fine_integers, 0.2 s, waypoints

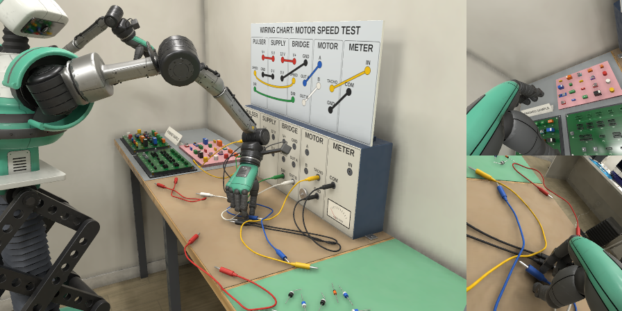R 413 -491 15, 3 -10 -99, -97 -24 0, 7, tips 15 31 124, 15 62 125, 6 44 74, -10 40 67, -21 39 60. L 512 113 353, 0 0 -100, -100 0 0, 96, tips 15 12 123, 21 -106 124, 4 -106 125, -13 -107 122, -28 -104 102. Base. Camera -320 -1164 510, 67 67 -31, 70 -71 -1
41314,-49072,1455,24252,-18943,1266,725,1472,3078,12437,1527,6234,12537,634,4372,7418,-984,4025,6663,-2135,3902,5996,51170,11311,35320,22203,-22212,70,9600,1509,1198,12309,2107,-10569,12422,399,-10624,12529,-1252,-10686,12156,-2814,-10441,10220,0,0,0

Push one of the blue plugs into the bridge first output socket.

41323,-49069,1324,24263,-18951,1264,714,1479,3111,12455,1499,6296,12550,601,4331,7372,-987,4027,6666,-2069,3875,5969,51189,11284,35319,22207,-22212,66,9600,1509,1198,12309,2107,-10569,12422,399,-10624,12529,-1252,-10686,12156,-2814,-10440,10220,8,-11,-1
